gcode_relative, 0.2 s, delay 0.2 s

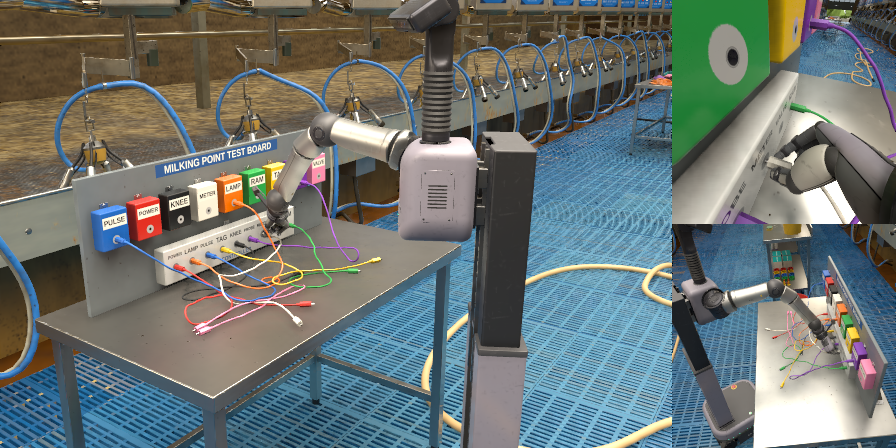R 540 -506 874, 62 -22 -75, -54 -81 -21, 1, tips 7 30 103, 13 50 106, 6 38 53, -8 36 47. Base. Camera 120 1473 1530, 10 -95 -30, -100 -10 0

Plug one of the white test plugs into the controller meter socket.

G91 G1 X-2.5 Y1.2 Z-0.3 A0.0 B0.0 C0.0 S6.6
M100 (thumb) -0.1 -3.5 0.1
M100 (index) -0.5 3.1 0.2
